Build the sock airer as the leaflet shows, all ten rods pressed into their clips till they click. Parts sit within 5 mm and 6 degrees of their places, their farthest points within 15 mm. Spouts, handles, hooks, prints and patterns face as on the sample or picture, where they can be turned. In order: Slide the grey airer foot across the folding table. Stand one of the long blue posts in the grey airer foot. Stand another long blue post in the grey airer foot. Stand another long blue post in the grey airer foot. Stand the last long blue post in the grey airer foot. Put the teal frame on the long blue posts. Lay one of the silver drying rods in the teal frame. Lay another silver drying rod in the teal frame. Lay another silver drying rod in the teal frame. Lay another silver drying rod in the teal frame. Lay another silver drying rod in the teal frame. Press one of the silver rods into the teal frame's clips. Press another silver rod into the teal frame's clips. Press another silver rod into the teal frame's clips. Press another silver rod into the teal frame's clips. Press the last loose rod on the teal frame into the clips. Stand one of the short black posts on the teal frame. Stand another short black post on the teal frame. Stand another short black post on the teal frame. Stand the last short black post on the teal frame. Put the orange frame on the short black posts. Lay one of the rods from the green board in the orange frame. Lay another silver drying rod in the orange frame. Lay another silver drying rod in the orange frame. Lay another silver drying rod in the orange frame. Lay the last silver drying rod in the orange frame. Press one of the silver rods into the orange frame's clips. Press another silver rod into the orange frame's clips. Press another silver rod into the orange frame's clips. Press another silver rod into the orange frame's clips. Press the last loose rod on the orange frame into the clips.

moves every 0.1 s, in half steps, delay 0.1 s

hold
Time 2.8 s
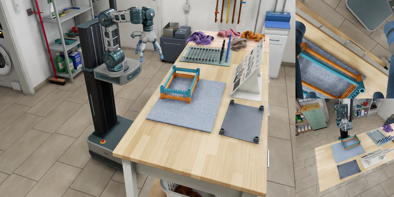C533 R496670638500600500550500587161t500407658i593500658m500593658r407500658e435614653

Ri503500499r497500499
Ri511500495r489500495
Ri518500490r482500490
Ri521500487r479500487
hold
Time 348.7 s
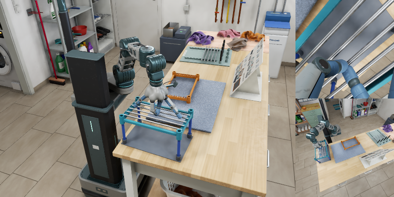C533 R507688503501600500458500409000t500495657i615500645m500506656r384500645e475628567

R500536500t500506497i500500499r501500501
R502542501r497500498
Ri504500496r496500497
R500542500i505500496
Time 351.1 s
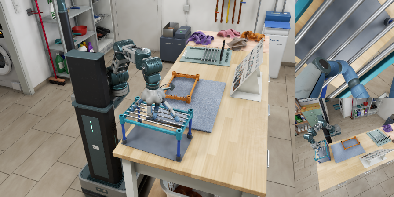C533 R504688496501600498459499409000t500496657i616500644m500506656r384500645e468630559

R501520498
R501500498
R501488498
R498482496i501500499r499500499
R490484481t500504498m500494497
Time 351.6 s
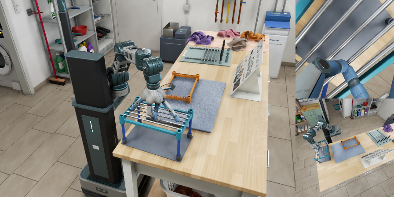C533 R504686496500600500458500409000t500494658i616500644m500507658r384500645e469631558

R486492464i502500499r498500499
R487506467t500505497m500493496
R492514482t500506496m500491495
R497520494t500507496m500489494
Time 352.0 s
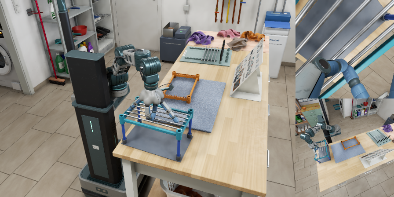C533 R501686490500600500458500409000t500493658i619500643m500508658r382500643e469635553

R499524497t500509495i501500499m500487492r499500499
R501526498t500511494m500484491e524504511
R502530501t500509496i499500500m500490495r500500499e540512514
R503536502t500507497i500500499m500494497e540516511
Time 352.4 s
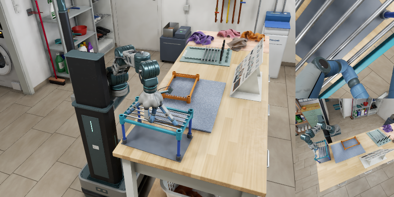C533 R501688489501600499458500409000t500494658i619500643m500505656r381500643e473635555

R502542501i499500500r501500501e534518508
Ri498500501r502500502
R503542499
R502542497
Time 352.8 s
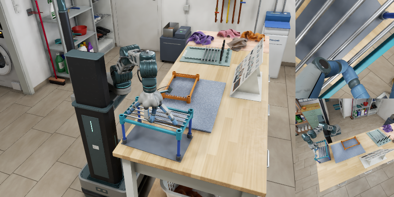C533 R501688490502600497458498409000t500495657i617500643m500506655r382500644e476635557

hold
R503542495
R504534493t500503498i501500500m500496499r499500499
R505520491t500492500i502500499m500507501r496500497e475504474
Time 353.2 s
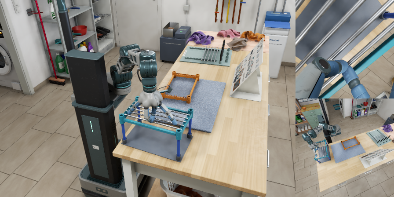C533 R501688490502600497458498409000t500495657i616500644m500506655r383500644e475635556

R506512490t500480501i505500496m500519502r494500494e466502471
Rt500479501i506500495m500523503r494500494e481508477
R506492494t500481500m500522503r496500496
R507470499t500483501i503500497m500521504r498500498
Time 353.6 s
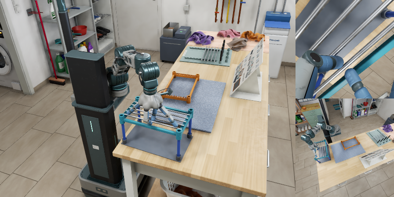C533 R501690489500600500458500409016t500481655i622500640m500516654r377500639e469635553

R501464505t500485502m500516503
R496464516t500494501m500503501
R496470535t500502501m500498500
R507480557t500505500m500496500
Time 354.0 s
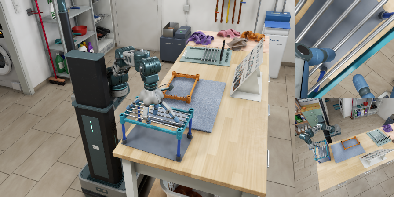C533 R501682491500600500458500409049t500465657i624500638m500533658r376500638e469633555

R524492578
R539500593
R546508597t500501500e498464572
R549510599
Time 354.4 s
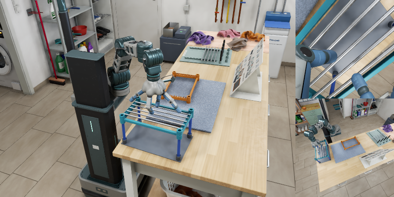C533 R507681508500600500458500409041t500470657i624500638m500530658r376500638e469624570

R549510599
R553510601
R553512601
R551510600
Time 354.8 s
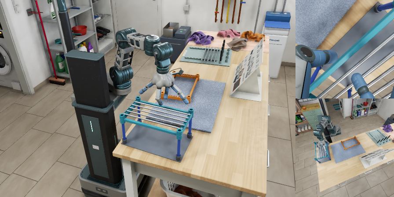C533 R519683528500600500458500409041t500470657i624500638m500530658r376500638e471620584

R551510600
R552510599
R550510598
R550510598e510496538
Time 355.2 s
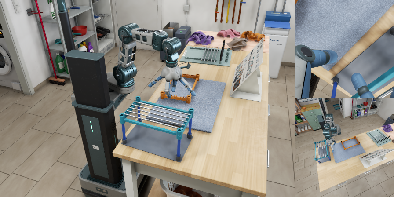C533 R530686549500600500458500409041t500470657i624500638m500530658r376500638e474618595

R551512600
R551512600
R553510601
R551510600
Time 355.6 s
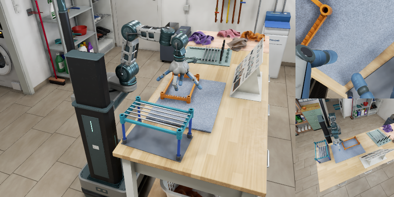C533 R542688570500600500458500409041t500470657i624500638m500530658r376500638e478618603

R549512599
R549512599e529504530
R551510600
R552510599
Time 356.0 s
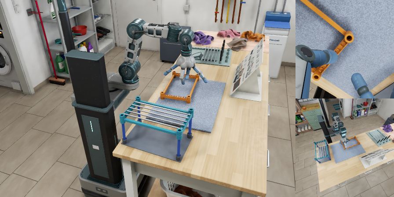C533 R553690590500600500458500409041t500470657i624500638m500530658r376500638e484619610

R551510600
R552510599
R550510598
R551512600
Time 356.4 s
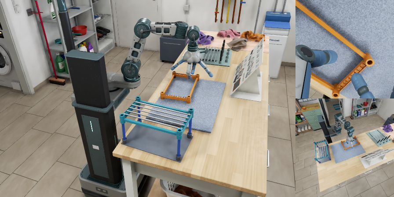C533 R564692611500600500458500409041t500470657i624500638m500530658r376500638e494621619

R551512600
R550510598
R550510598e551532543
R551510600
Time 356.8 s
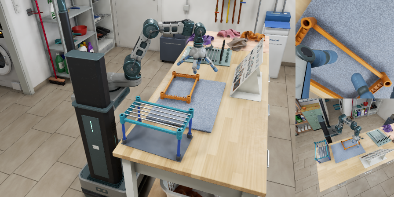C533 R576694632500600500458500409041t500470657i624500638m500530658r376500638e505627629

R550512598
R548512597
R542510584
R535506564
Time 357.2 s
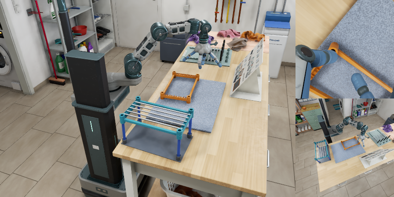C533 R587697652500600500458500409041t500470657i624500638m500530658r376500638e517637641

R522504538
R511502518
hold
hold
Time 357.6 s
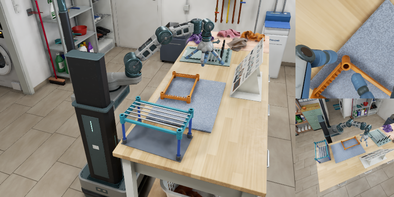C533 R591698659500600500458500409041t500470657i624500638m500530658r376500638e521642645

B501500500
B508500499
B521500497
B536500495
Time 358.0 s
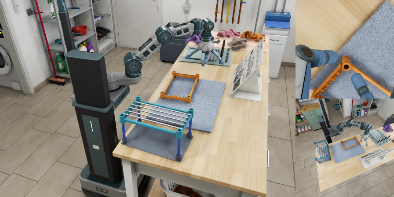C533 R592697660500600500458500409041t500470657i624500638m500530658r376500638e522642648

B547500493
B554500491
B557499490
B555499491
